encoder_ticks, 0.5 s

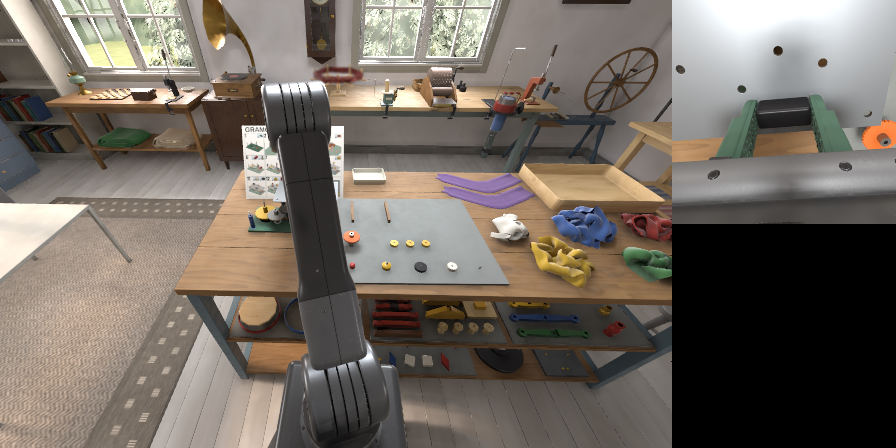R joints -17 49 58 0 72 16, 674 123 147, 0 0 -100, 2 -100 0, 44. Torso joints 430. Base. Head 3 41. Camera -83 5 679, 75 3 -66, 5 -100 0
1852,2608,2712,2051,2871,2232,44,430,0,0,2048,2078,2518

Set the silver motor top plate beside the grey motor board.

1978,2618,2691,2051,2884,2100,34,430,0,0,2048,2076,2518
